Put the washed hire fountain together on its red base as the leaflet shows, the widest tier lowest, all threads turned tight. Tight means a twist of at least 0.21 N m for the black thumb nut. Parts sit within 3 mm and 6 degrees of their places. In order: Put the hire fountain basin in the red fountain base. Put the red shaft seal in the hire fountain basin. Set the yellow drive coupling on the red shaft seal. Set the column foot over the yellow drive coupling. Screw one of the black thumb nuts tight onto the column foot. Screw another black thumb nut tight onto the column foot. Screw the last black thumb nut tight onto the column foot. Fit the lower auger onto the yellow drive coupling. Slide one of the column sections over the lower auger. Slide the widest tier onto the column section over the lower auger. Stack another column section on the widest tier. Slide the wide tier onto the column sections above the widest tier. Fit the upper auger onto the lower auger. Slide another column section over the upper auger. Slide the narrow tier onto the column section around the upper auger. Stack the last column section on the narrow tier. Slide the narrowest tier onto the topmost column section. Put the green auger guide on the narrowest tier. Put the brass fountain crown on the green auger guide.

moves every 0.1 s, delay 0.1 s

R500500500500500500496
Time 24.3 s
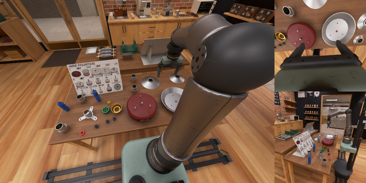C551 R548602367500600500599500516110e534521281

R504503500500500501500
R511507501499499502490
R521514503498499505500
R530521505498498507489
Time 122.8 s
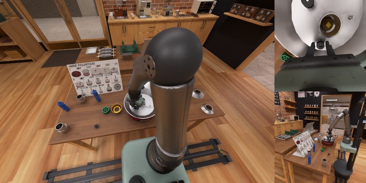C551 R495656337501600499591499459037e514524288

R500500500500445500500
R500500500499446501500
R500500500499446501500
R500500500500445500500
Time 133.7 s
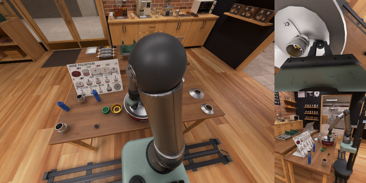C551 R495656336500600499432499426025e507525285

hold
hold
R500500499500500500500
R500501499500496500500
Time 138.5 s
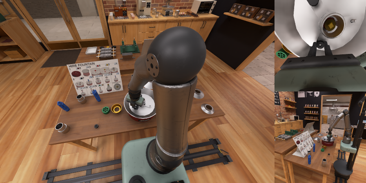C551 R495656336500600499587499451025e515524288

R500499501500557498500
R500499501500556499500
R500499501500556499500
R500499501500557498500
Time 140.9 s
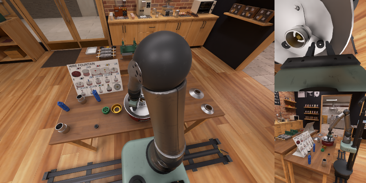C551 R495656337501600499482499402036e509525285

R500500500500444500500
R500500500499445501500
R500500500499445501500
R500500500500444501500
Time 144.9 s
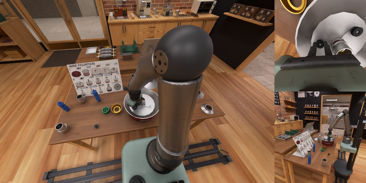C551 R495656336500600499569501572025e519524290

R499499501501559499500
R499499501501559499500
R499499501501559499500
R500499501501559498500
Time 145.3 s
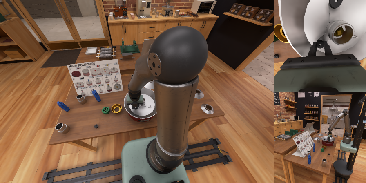C551 R495656336500600499600500492025e516524289

R500499501500559498500
R500499501500559499500
R500499501500559499500
R500499501500559499500
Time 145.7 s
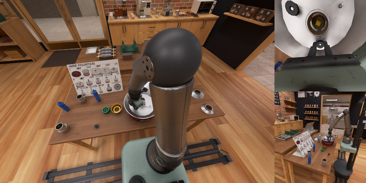C551 R495656336500600499556499417025e513524287

R500499501500559498500
R500499501500559498500
R500499500500559499500
R500499500501546499500
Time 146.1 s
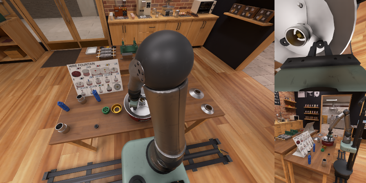C551 R495656336501600499470499404025e510525286

R500499500500523499500
hold
hold
R500499500500502500511
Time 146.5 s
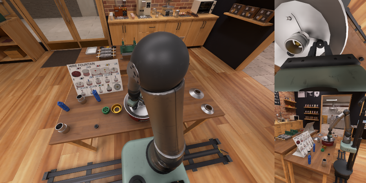C551 R495656336501600499444500417025e508525285

hold
hold
hold
hold
hold
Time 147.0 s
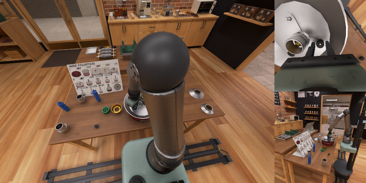C551 R495656337501600499443500418036e508525285

hold
hold
R501501500
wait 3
R500492500500499500500
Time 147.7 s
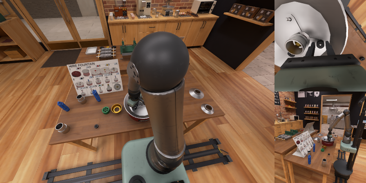C551 R495656337501600499443500418036e508525285

R500481500500497500500
R500469500500491500500
R499460500500484500500
R499454500500479501500
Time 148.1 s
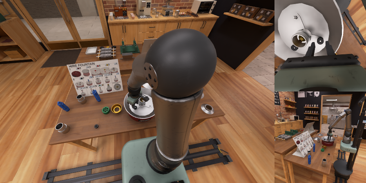C551 R495646336501600499451500413036e514522280

R499453499500477500503
R496461498500477500500
R491472495500476500500
R485489492499476500500
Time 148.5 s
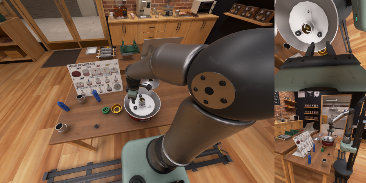C551 R493628336501600500483500401039e528519270

R479504489499476500500
R474521486500476500500
R471533483500475501500
R469539483500476501500
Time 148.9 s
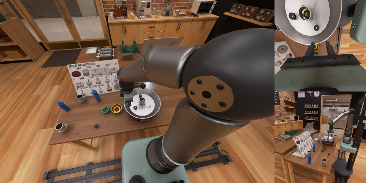C551 R484632330501600500521499402039e526520270

R469540483500477500503
R470538483500478500500e460509511
R472536484500479501500
R476530486500482501500
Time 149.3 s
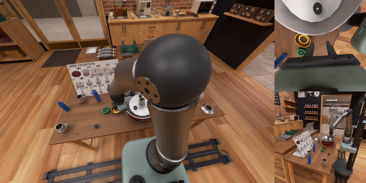C551 R470649323501600500553499415042e510522276

R481524490500486501500
R486516493500490501500
R492510495500494500500
R497505497500497500500
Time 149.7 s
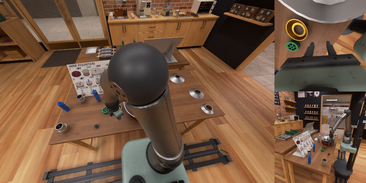C551 R463659319500600500569500427042e499526279

R499502499
hold
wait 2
B500501500
B500509500
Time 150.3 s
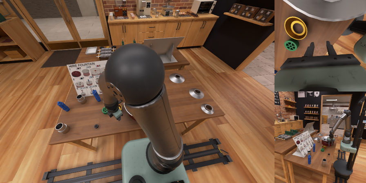C551 R462659318500600500570500429042e498527280

B500524500
B500539500
B500549500
B500551500
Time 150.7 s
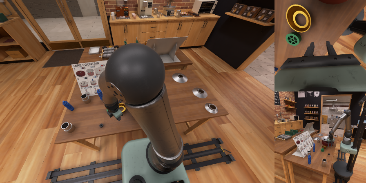C551 R462659318500600500570500429042e500527280

B500545500
B500533499
B500518499
hold
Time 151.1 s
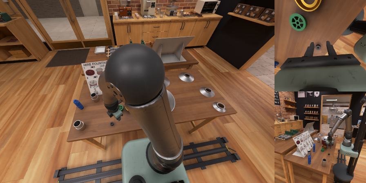C551 R462660318501600500570500429042e499527280

hold
hold
hold
hold
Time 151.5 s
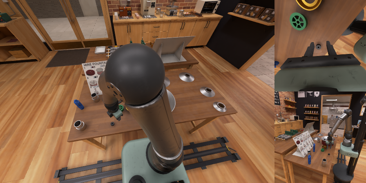C551 R462659318500600500570500429042e498527280

R499500500500499500500
R495500497500496500500
R489501494500491500500
R482501490500486500500
R478502488500482500500
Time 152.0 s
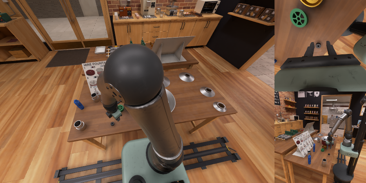C551 R460660317500600500575500433042e497527280

R480504489500481500500
R486509492500482500500
R492515496500484500500
R497520498500487500500
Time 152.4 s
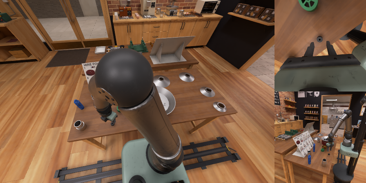C551 R452662313501600500590500456042e492529280

R500518500500493501500
R501512500
R500506500500500500500
R500502500
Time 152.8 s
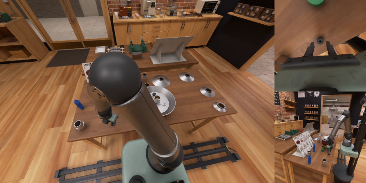C551 R451669312500600500595500467042e488532284

hold
hold
hold
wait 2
R500508500
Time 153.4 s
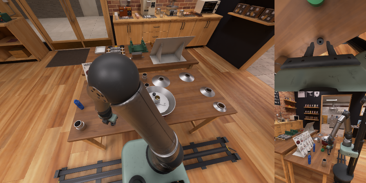C551 R451669312500600500595500467042e487533284

R500516500
R500518500
R500515500
R500509500
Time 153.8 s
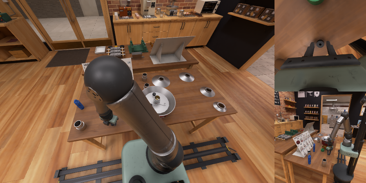C551 R451676312500600500594500467042e483536286

hold
hold
R500500500500500500460
R500500500500500500460
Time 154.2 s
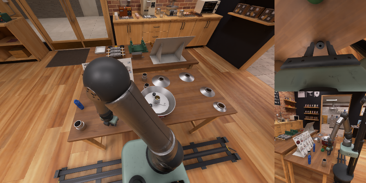C551 R451677312500600500594500467040e482537287

R500500500500500500473
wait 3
R500492500
R500483500500498500500
R503476501500491500500
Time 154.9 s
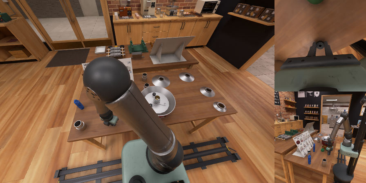C551 R451676312500600500594500467027e483536287

R508474503500484500500
R519474506500479500500
R529474509500476500500
R536472512500472500500
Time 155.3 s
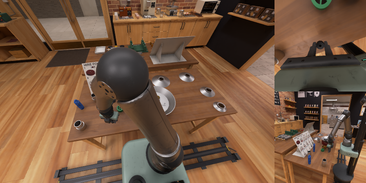C551 R455665314500600500599500488027e494530284

R540471513500470499500
R541471514500469499500
R540470513500469499500
R540470513500469499500
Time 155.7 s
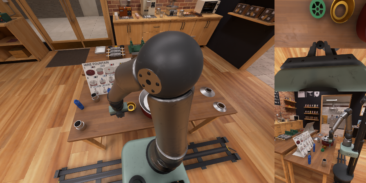C551 R472652319500600500595500532027e513523280

R541471514500469499500
R543475514499468499500
R544478515500467500500
R545482516500466500500
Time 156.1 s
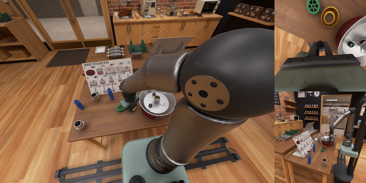C551 R490640325500600500569500572027e527519270

R547486516500466499500
R548492517500466499500
R550497517500467499500
R549501516500467499500
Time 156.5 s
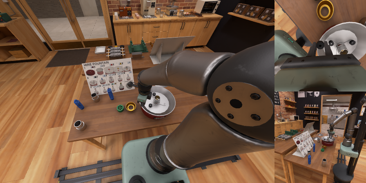C551 R511633332500600500525500597027e533519264

R549504516501467500500
R549507517501468500500
R548509517500469499500
R546509516500470499500
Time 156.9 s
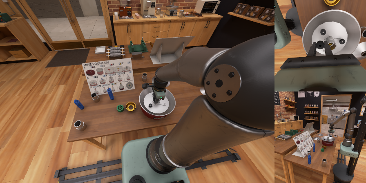C551 R532635339499600500477500597027e533519269

R542509514500472499500
R532514511501475499500
R521520508501477500500
R511524504500479500500
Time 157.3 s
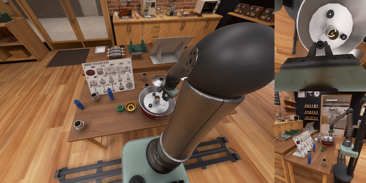C551 R550640345500600500439500580027e531521280

R504525501500483500500
R500521500500489500500e495505519
R499514500
R499507500
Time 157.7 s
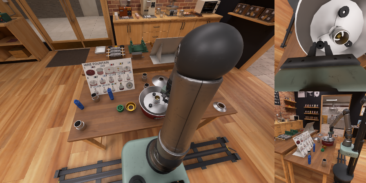C551 R553650346500600500422500562027e529524291

hold
hold
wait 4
R500503500500499499500
R500507500
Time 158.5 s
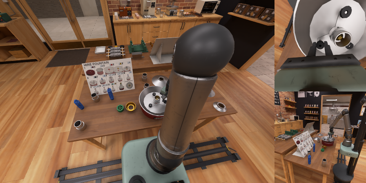C551 R553652346500600500421500561027e529524293

R500508500
R500507500e505502505
R500507500e506501504
R500506500e504501504
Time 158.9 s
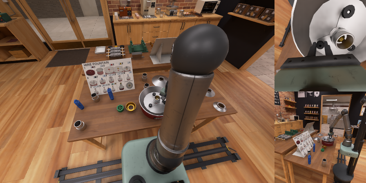C551 R553655346501600500421501561027e529525295

R500504500
R500501500
hold
hold
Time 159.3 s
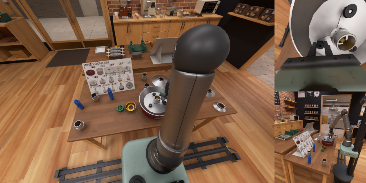C551 R553656346501600500421501561027e531525296

R500501500501525500500
R500501500501549500500
R500501500500557500500
R500501500500558500500
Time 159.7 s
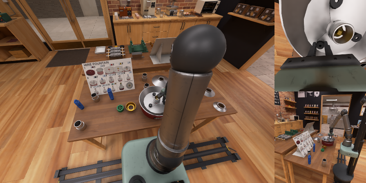C551 R553656346501600500456500590027e529525297

R500501500501559500500e485503505
R500501500501559500500
R500501500501559500500
R500501500501558500500
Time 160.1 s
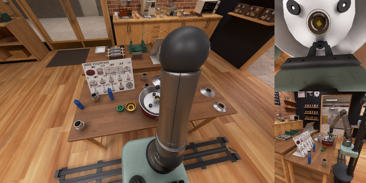C551 R553656346501600500541500591027e523526298

R500501500501558499500e480505506
R500501500501559499500
R500501500501559500500
R500501500501558500500e476509508
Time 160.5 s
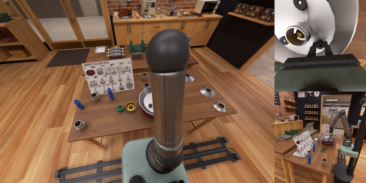C551 R553656346501600500596499527027e516528301

R500501500501558500500
R500501500500558500500
R500501500500558500500e470515511
R500501500500558499500
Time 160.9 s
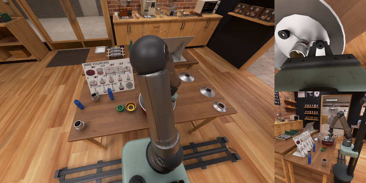C551 R553656346500600500582500443027e506532304

R500501500500559499500
R500500500501559500500e470521512
R500500500501558500500
R500500500501557499500
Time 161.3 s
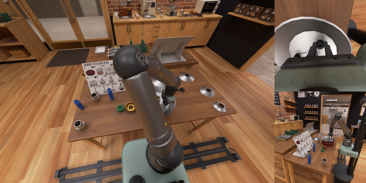C551 R553656346500600500508500400027e493541309

R500500500501557499500e473526511
R500500500501558500500
R500500500501558500500
R500500500501557500500e479527510
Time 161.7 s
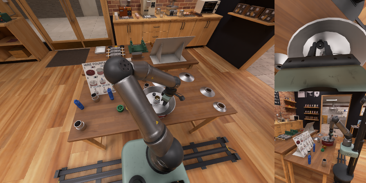C551 R553656346501600500429500430027e482552314

R500500500501557499500
R500500500501558499500
R500500500501558499500e485526508
R500500500501558499500
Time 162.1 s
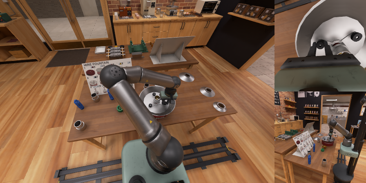C551 R553656346501600500400500509027e474563318

R500500500501557499500e488525506
R500500500501553499500
R500500500500534499500
hold
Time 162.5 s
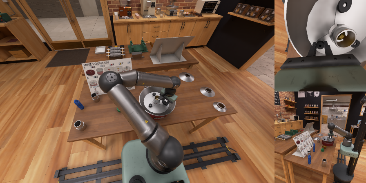C551 R553656346501600501437500578027e469573321

hold
R500500500500500500500
hold
R500500500499500500510
hold
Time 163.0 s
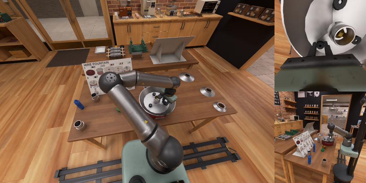C551 R553656346501600500441501581031e468574322

R500500500500496500500
R500500500500476500500e503493498
R500500500500454501500
R500500500499445500500e511479494
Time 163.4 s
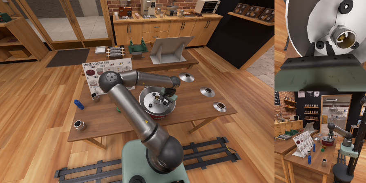C551 R553656346501600500423501563037e469573321

R500500500499443500500
R499500500500442500500e512476491
R500500499500442500500
R500500500499443500500
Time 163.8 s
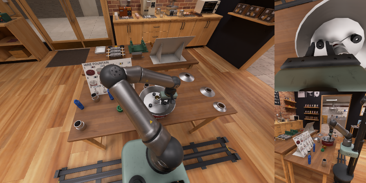C551 R553656346501600500402501482037e474562318

R500499500499442500500e518475491
R500499500500442500500
R500500500500443500500
R501500500499443500500e523477490
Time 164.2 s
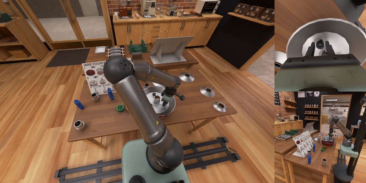C551 R553656346501600500451501413037e482551314

R500500500499443500500
R499500500499443500500
R500500500500443500500e527479489
R500500500500442500500
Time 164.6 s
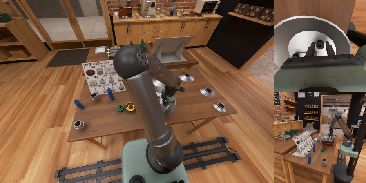C551 R553656346501600500535500406037e493540309

R500500500499442500500
R500499500499443500500
R500500500499443500500e524488491
R500500500500443500500
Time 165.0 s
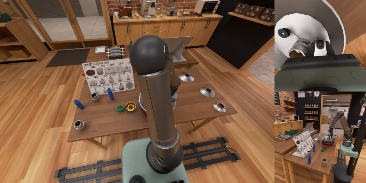C551 R553656346501600500594499467037e506532304

R500500500500443500500
R500499500499443500500e520493493
R500500500499443500500
R500500500500443500500
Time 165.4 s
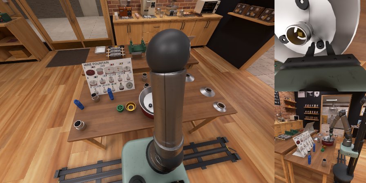C551 R553656346501600500586499551037e516528300

R501500499500443500500e515496495
R500500500499442500500
R499500500499442500500
R500500500500443500500
